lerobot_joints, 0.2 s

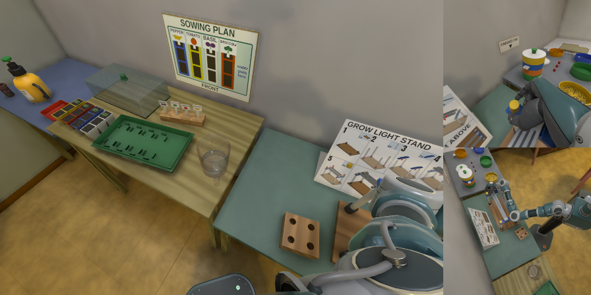R joints 35 49 122 85 -8 -79 -16, 16 -803 249, 56 -26 -79, -38 -92 3, 19, tips 15 23 124, 15 71 126, 6 43 73, -10 40 64, -21 39 58. Torso joints 783. Base. Head -15 52. Camera 123 -26 737, 59 -16 -79, -26 -97 0
{"j1.pos": 35.1, "j2.pos": 49.4, "j3.pos": 121.6, "j4.pos": 84.9, "j5.pos": -7.8, "j6.pos": -78.6, "j7.pos": -16.1, "grip.pos": 19, "thumb_x.pos": 15.1, "thumb_y.pos": 23.5, "thumb_z.pos": 124.2, "index_x.pos": 15.1, "index_y.pos": 70.7, "index_z.pos": 125.5, "middle_x.pos": 5.9, "middle_y.pos": 43.4, "middle_z.pos": 73.0, "ring_x.pos": -9.7, "ring_y.pos": 39.7, "ring_z.pos": 64.3, "little_x.pos": -21.1, "little_y.pos": 38.8, "little_z.pos": 58.0, "t1.pos": 783.0, "forward.pos": 0.0, "left.pos": 0.0, "turn_left.pos": 0.0, "pan.pos": -14.9, "tilt.pos": 52.0}

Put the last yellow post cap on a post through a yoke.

{"j1.pos": 35.1, "j2.pos": 49.6, "j3.pos": 121.4, "j4.pos": 85.0, "j5.pos": -7.9, "j6.pos": -78.8, "j7.pos": -16.0, "grip.pos": 20, "thumb_x.pos": 15.4, "thumb_y.pos": 23.9, "thumb_z.pos": 124.3, "index_x.pos": 15.0, "index_y.pos": 70.3, "index_z.pos": 125.5, "middle_x.pos": 6.0, "middle_y.pos": 43.4, "middle_z.pos": 74.5, "ring_x.pos": -9.8, "ring_y.pos": 40.1, "ring_z.pos": 65.5, "little_x.pos": -21.1, "little_y.pos": 38.8, "little_z.pos": 59.0, "t1.pos": 782.9, "forward.pos": 0.0, "left.pos": 0.2, "turn_left.pos": 0.0, "pan.pos": -14.9, "tilt.pos": 52.0}
